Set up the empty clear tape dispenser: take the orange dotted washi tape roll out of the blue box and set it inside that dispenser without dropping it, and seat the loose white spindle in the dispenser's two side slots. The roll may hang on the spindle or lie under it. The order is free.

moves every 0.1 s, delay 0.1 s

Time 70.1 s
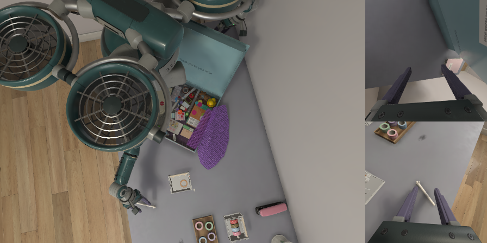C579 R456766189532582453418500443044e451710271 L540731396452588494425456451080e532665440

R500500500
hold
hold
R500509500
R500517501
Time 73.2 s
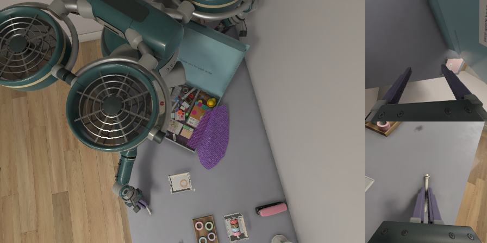C579 R456777188532582452417500444006e447708268 L540731396452588494425456451080e532665440

hold
hold
R501492502
R502480503501499500500
R507463505500495500500
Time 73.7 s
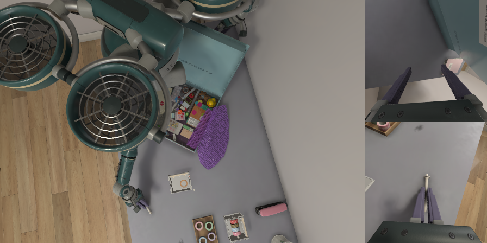C579 R456775189532582452417500444006e449709270 L540731396452588495425456451080e532665440

R515455509499489501500
R528461517498480502500
R538476524497473502500
R543487528497469502500
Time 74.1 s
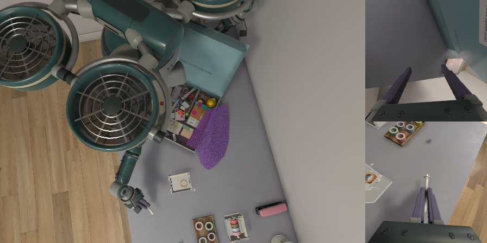C579 R464760194538582457429497430006e455711274 L540731396452588495425456451080e532665440

R544492529497467502500
R545493529497466503500
R544494529497467503500
R544494530497467502500
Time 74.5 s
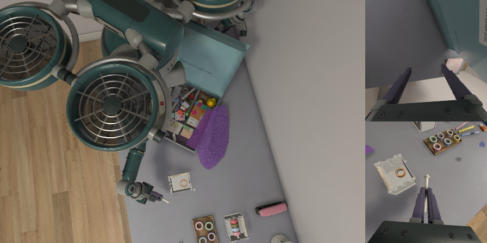C579 R481757205550582473466491407006e458712276 L540731396452588495425456451080e532665440

R542495530497468502500
R538497527497471502500
R532501523498475502500
R521509516499483501500
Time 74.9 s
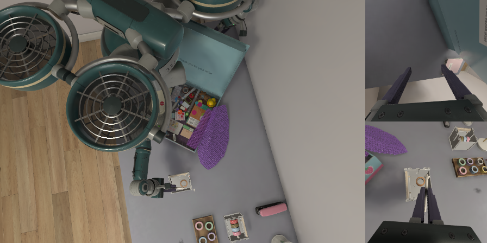C579 R497755216554584492506486401006e462711277 L540731396452588495425456451080e532665440

R511514509499490500500
R504511504
R501505501
R500501500500500500500
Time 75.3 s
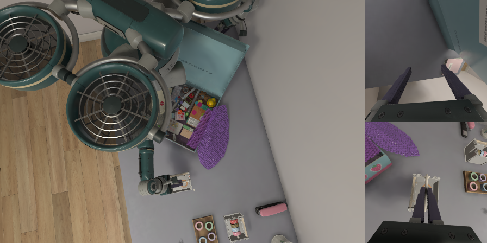C579 R501759220555584498519485403006e462711277 L540731396452588495425456451080e532665440

hold
R500500500
R499500499500501500500
R498501497500502500500
R498502497500503500500
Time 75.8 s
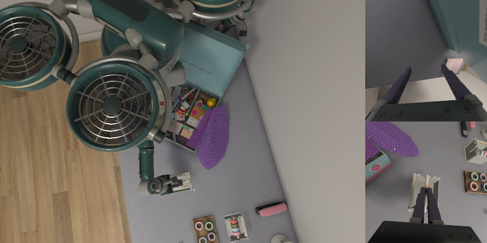C579 R501760220554584497518485403006e461711276 L540731396452588495425456451080e532665440

R499504498
R500505500
R500505500
R501503500
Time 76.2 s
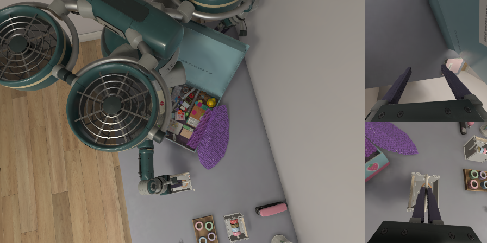C579 R500761219554584496517485403006e461711277 L540731396452588495425456451080e532665440

R503502500
R503501501
hold
hold
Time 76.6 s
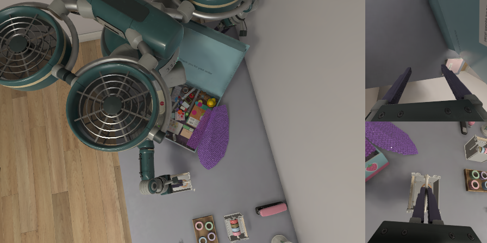C579 R501762219554584496516485403006e462711277 L540731396452588495425456451080e532665440

hold
R499500500
R499501499
R499503499
R500504500
R500506501
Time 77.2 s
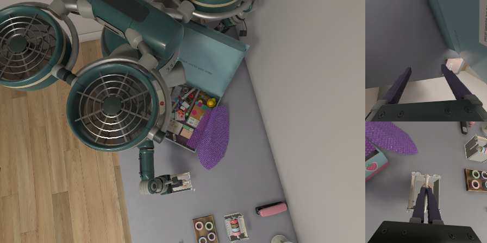C579 R501763219554584496517485403006e461711277 L540731396452588494425456451080e532665440

R500507501
R500507500
R500506500
R500506500
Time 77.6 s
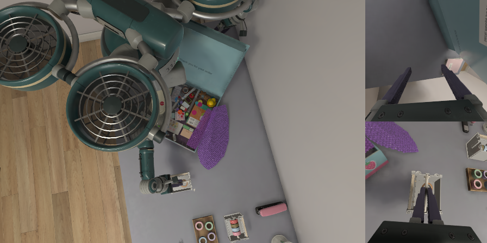C579 R501765219554584496517485403006e461711277 L540731396452588495425456451080e532665440

R500506500
R500506500
R500506500
R500506499
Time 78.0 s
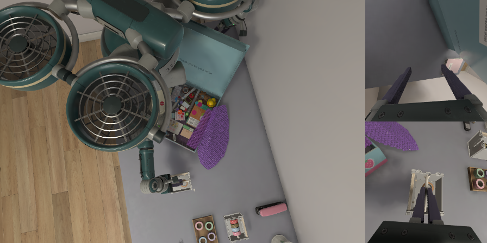C579 R501767219554584496517485403006e460711276 L540731396452588495425456451080e532665440

R500506500
R500505500
R499505500
R499504500
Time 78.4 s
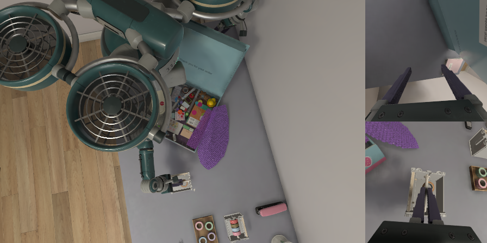C579 R501770219554584496516485403006e460711276 L540731396452588495425456451080e532665440

hold
R500500500
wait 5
R500500500500500501514
hold
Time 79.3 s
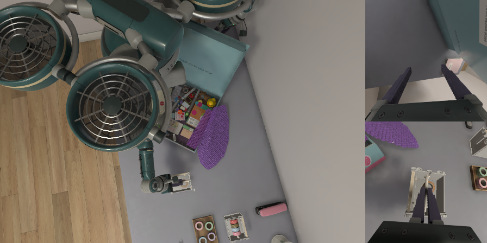C579 R501770219554584496516485403006e460711276 L540731396452588495425456451080e532665440

hold
hold
hold
hold
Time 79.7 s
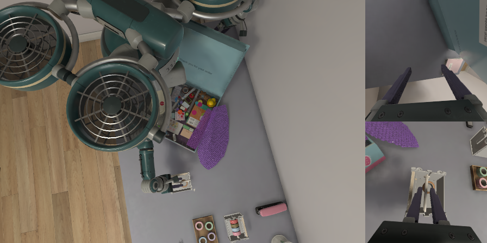C579 R501770219554584496517485403020e460711276 L540731396452588495425456451080e532665440

R500495501
R499485502
R499478502
R500477501
R501483500
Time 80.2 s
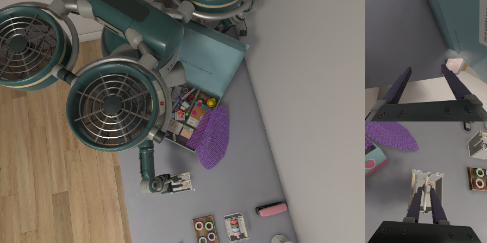C579 R501764220554584496516485403020e461711277 L540731396452588495425456451080e532665440

R501491500
hold
hold
R500500500
hold
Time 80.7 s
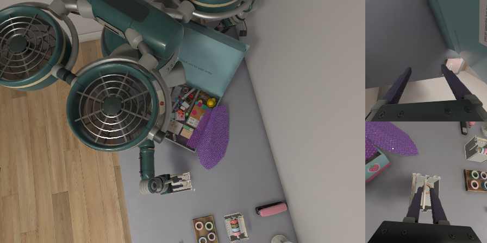C579 R501761220554584496517485403020e462711277 L540731396452588495425456451080e532665440

R500496500e500496500 L500496500e500496500
R500489500e500490500 L500489500e500489500
R500482500e500482500 L500481500e500482500
R500476500e500478500 L500476500e500478500
R500472500e501477500 L500472500e499476500
